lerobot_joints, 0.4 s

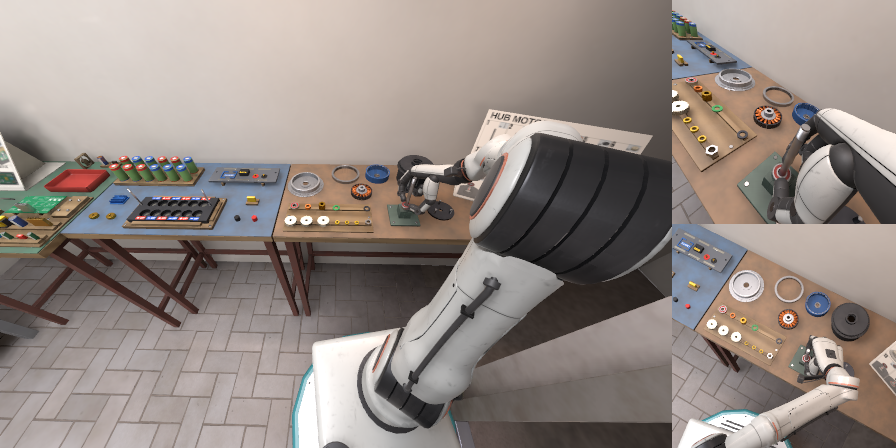R joints 41 7 111 27 72 -91, 519 -171 890, -7 32 -95, 97 23 0, 12, tips 24 43 155, 25 88 157, 9 64 90, -15 61 80, -31 59 73. Torso joints 352. Base. Head -9 49. Camera 18 143 1416, 65 -10 -75, -15 -99 0
{"j1.pos": 40.6, "j2.pos": 7.0, "j3.pos": 111.0, "j4.pos": 27.1, "j5.pos": 71.6, "j6.pos": -90.6, "grip.pos": 9, "thumb_x.pos": 23.8, "thumb_y.pos": 42.5, "thumb_z.pos": 154.6, "index_x.pos": 25.3, "index_y.pos": 87.8, "index_z.pos": 156.9, "middle_x.pos": 9.2, "middle_y.pos": 63.7, "middle_z.pos": 89.9, "ring_x.pos": -14.7, "ring_y.pos": 60.7, "ring_z.pos": 80.4, "little_x.pos": -31.2, "little_y.pos": 59.1, "little_z.pos": 73.0, "t1.pos": 351.7, "forward.pos": 0.0, "left.pos": 0.0, "turn_left.pos": 0.0, "pan.pos": -8.7, "tilt.pos": 48.8}

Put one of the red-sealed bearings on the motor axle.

{"j1.pos": 40.5, "j2.pos": 6.8, "j3.pos": 111.2, "j4.pos": 27.2, "j5.pos": 71.5, "j6.pos": -90.5, "grip.pos": 10, "thumb_x.pos": 23.8, "thumb_y.pos": 41.0, "thumb_z.pos": 154.7, "index_x.pos": 25.3, "index_y.pos": 88.7, "index_z.pos": 156.9, "middle_x.pos": 9.2, "middle_y.pos": 63.7, "middle_z.pos": 90.4, "ring_x.pos": -15.0, "ring_y.pos": 61.1, "ring_z.pos": 79.9, "little_x.pos": -31.5, "little_y.pos": 59.1, "little_z.pos": 73.5, "t1.pos": 351.6, "forward.pos": 0.2, "left.pos": 0.0, "turn_left.pos": 0.0, "pan.pos": -8.6, "tilt.pos": 48.8}
